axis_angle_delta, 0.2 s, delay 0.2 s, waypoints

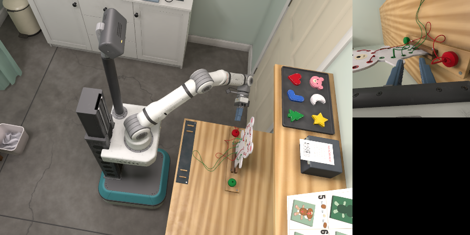R 606 171 171, -8 -89 -45, -6 46 -89, 30. Base. Camera 239 -630 1615, 1 47 -89, 99 11 7

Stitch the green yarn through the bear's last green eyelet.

position: 4.0 -3.4 0.1; rotation: -0.66 -0.61 0.44 9.0
base: 0.0 0.0 0.1
